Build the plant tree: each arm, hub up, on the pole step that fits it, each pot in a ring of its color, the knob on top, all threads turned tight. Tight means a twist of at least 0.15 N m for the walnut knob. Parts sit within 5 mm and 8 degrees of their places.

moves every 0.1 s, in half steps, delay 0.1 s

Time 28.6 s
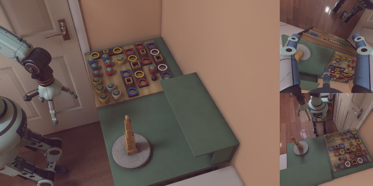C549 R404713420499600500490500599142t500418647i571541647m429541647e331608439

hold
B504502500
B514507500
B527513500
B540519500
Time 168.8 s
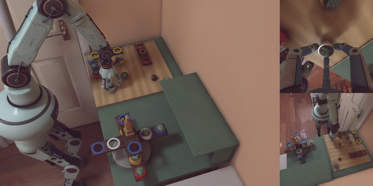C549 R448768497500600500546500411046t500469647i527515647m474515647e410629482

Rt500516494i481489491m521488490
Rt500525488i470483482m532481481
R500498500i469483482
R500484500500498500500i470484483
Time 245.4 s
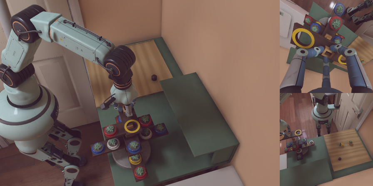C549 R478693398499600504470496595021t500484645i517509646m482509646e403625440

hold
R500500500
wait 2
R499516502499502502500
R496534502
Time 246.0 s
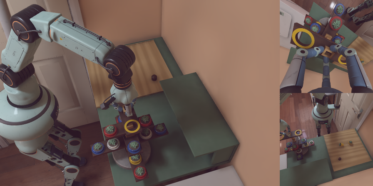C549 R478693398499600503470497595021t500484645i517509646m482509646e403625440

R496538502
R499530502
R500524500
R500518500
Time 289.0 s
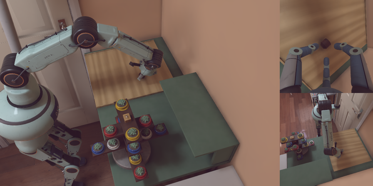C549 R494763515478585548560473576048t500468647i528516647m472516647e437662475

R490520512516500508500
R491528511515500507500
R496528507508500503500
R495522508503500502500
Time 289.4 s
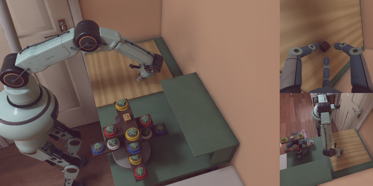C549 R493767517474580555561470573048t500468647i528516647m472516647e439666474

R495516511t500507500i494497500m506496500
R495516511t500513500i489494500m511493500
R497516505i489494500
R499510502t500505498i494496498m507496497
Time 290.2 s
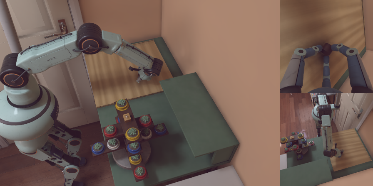C549 R491772519474579556561469573028t500479646i521511646m481511646e440669475

hold
hold
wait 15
Rt500502500i496498499m503498499
Rt500501500i499500500m501500500
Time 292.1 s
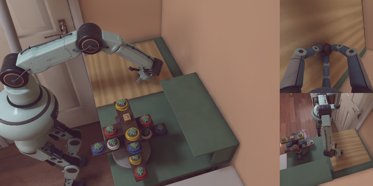C549 R491772519474578556561469573028t500479646i520512647m481511647e440669475

Rt500498500i502501500m498501500
Rt500496500i503502500m496502500
Rt500492500i506503500m493503500
Rt500493500i505503500
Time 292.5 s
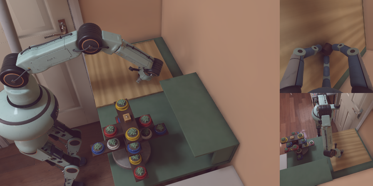C549 R491772519474579556561469573035t500476646i524513647m479513647e440670475

Ri504503500
Ri500501500
R500500500500496500500i499500500
R501500503500490500500
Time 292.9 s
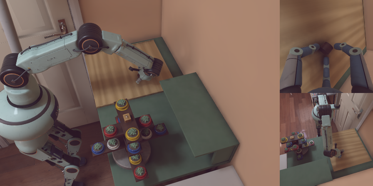C549 R491772519473579556561469573045t500470646i527516647m474515647e440670475

R501502506500486500500i499499500
R500504507500486500500
R500502504500486500500
R501502506500488500500
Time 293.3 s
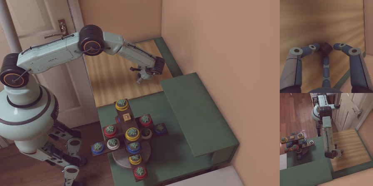C549 R491772520468579553554469579045t500470646i526515647m474515647e441673476

R501504506500492500500
hold
hold
hold
R497502501t500502500i496498499m505497499
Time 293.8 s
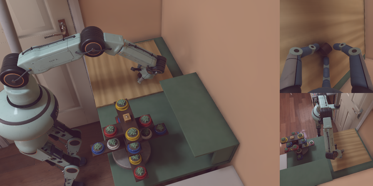C549 R491772520465579551550470581045t500470646i526515647m474515647e441675477

R494502498501502498500t500507498i490494496m511494496
R494502498t500512496i484491493m516491493
Rt500499501i502501501m497501501
Rt500496502i507504503m493504503
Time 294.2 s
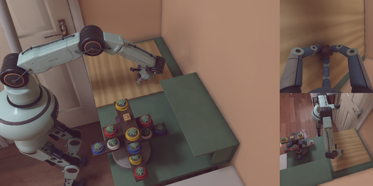C549 R490773520466579551550469581029t500475645i518511644m482511644e441674477

Rt500496502i509505504m491504503
Rt500502499i497498499m503498499
Rt500507497i488493495m512493495
Rt500512496i481489492m519489492
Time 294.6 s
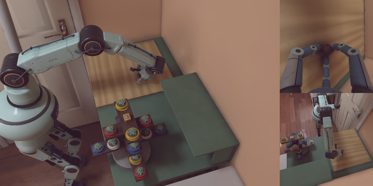C549 R490773520466579551550469581037t500474646i523513646m477513646e441674477

Rt500510496i485491493
Rt500506498i493496498m508496497
hold
hold
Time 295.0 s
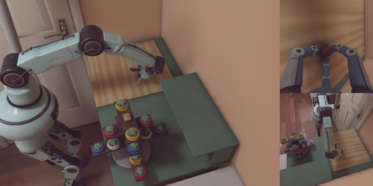C549 R490773520466579551550469581029t500476645i519510645m481511645e441674477

Rm507495497
hold
hold
R500494500497500498500
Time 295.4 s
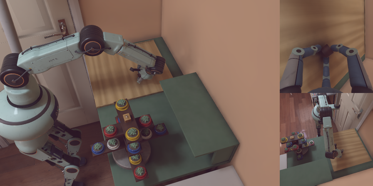C549 R490773520466579551550469581029t500476645i519510645m481510645e441674477

R500490500493500493500
R498490503484500488500
R496492502476500482500
R496494502473500478500i492496496m508495496
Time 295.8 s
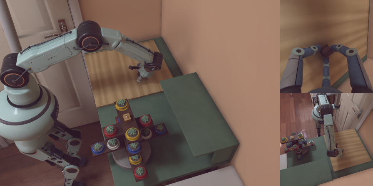C549 R490771520472585544548473583029t500476645i519510645m481510645e439669478

R497494505473500478500t500508497i490495495m510494495
R497496505473500478500t500509496i489494494m512493494
R498496503473500478500t500510496i489493495
R496494502474500481500
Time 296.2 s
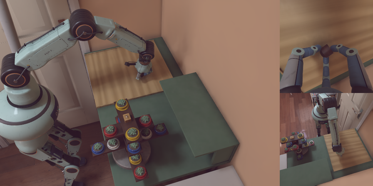C549 R490771520487595527544481588028t500476645i518510645m481510645e433658484

R495494504474500481500
R497494505473500478500
R497496505473500478500
R495496504473500478500
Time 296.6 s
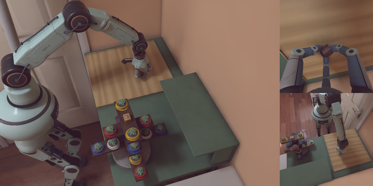C549 R490770520502600508542492590028t500476645i519510645m481510645e428652490

R495500504473500478500
R497500505473500478500
R497502505472500480500t500509497i491494496m510493495
R495502504472502480500t500510496i489493495m512492494
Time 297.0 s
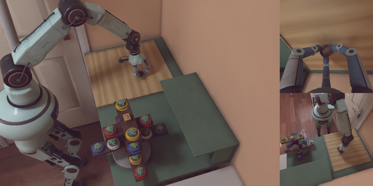C549 R490769521518598489542503591028t500476645i519510645m481510645e423649496

R495504504473502478500
R497504505473500478500
R496506502473500478500
R496508502472500477500
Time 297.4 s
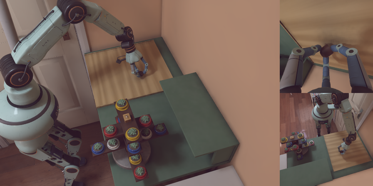C549 R489770521533590470543514589028t500476645i519510645m481510645e420651503

R496508502473500478500
R498504503482500487500
Rt500509496i491494496m510494495
Rt500506498i495496498m507495498
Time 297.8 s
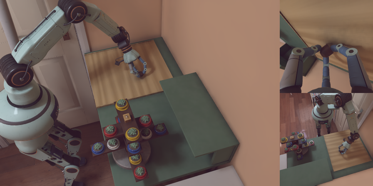C549 R489771521544579458545521587028t500476645i519510645m481510645e419655510

hold
R500502500m507495497
Rt500507497
hold
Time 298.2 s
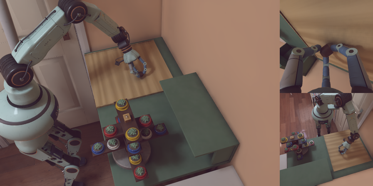C549 R489771521544579457545521587029t500476645i519510645m481510646e419655511

hold
hold
R500502500
R500504500
R500504500
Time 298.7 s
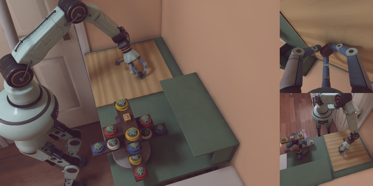C549 R489771521544579457545521586029t500476645i519510645m481510645e419656511

R500504500
hold
R500502500
R500502500
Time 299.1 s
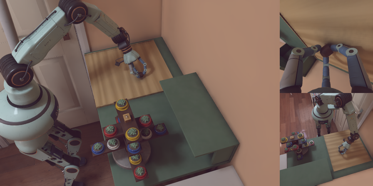C549 R489772521544579457545521586029t500476645i519510645m481510645e419656511

R500504500
hold
R500500500t500508497i494495497m508494496
Rm509494496
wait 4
Rt500506498i495496498m506495497
Rt500502499i498499499m502498499
R500500500t500499500i501501500m499501500
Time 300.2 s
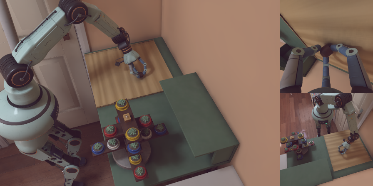C549 R489772521544579457545521587029t500475645i519510645m481509645e419656511

R499498502t500497500i503502500m497502500
R498496503t500499500i501500500m500501500
R497494505t500498500i502501500m498501500
R494494506t500494500i507504500m494504500
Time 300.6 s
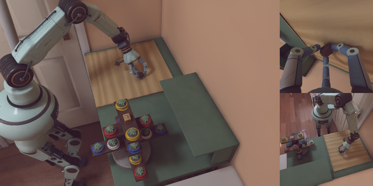C549 R489771522544579457545521587034t500473645i521511645m479511645e419656511

R494496506t500495501i507505501m493505501
R496496507t500495501i507505501m493505501
R496496507
R497496505t500497500m497502500
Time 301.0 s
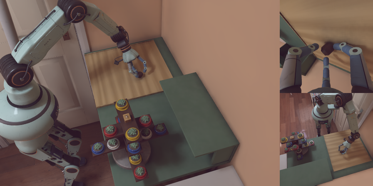C549 R488770523544579457545521587047t500468646i527515646m472515646e418655512

R496498502i502501500
R496500502t500499500
R499500502
hold
